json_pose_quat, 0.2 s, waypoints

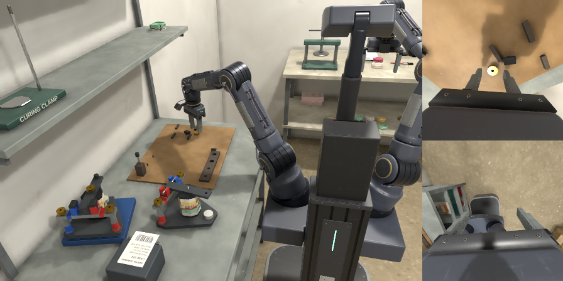R 418 -153 311, 0 0 -100, 0 -100 0, 110. L 298 601 46, 0 0 -100, 60 80 0, 48. Base. Camera -953 124 799, 81 26 -53, 27 -96 -7
{"right": {"position": [0.418, -0.153, 0.311], "rotation": [0.000, 1.000, 0.000, -0.001], "gripper": 0.110}, "left": {"position": [0.298, 0.601, 0.046], "rotation": [0.001, -0.317, -0.948, -0.001], "gripper": 0.048}, "base": [0.000, 0.000, 0.000]}

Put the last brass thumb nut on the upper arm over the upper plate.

{"right": {"rotation": [0.000, 1.000, 0.000, 0.000]}, "left": {"position": [0.298, 0.601, 0.028], "rotation": [0.002, -0.317, -0.948, 0.000], "gripper": 0.038}}
